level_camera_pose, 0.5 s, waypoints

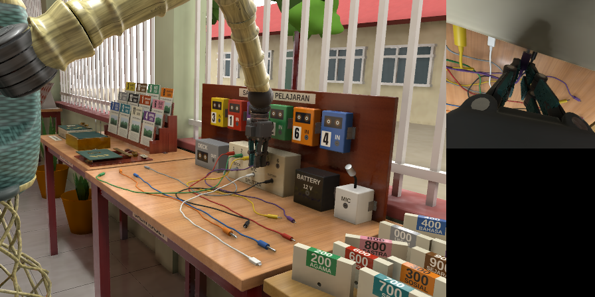R 130 307 1401, 0 100 0, 58 0 -81, 13. Base. Camera 425, 1 18 98, 100 -3 0
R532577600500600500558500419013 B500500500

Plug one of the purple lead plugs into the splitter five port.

R536577603500600501558500418000
